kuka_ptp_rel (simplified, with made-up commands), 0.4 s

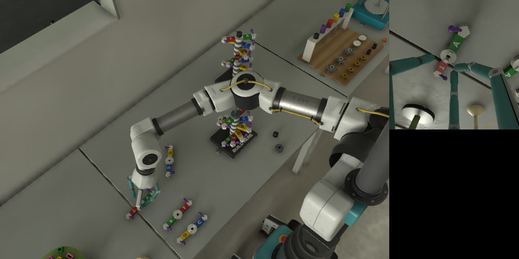R joints 91 -12 -102 57 -79 62 64, 512 335 806, -1 30 -95, -100 -3 0, 28, tips 0 -47 200, 6 3 200, -6 3 200. Torso joints 289. Base. Camera 35 449 1936, 42 -35 -84, -70 -71 -6

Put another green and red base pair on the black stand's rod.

PTP_REL {A1 -1.63, A2 -0.26, A3 -0.87, A4 -0.79, A5 -0.72, A6 -1.21, A7 -0.47}
GRIP(27.1)
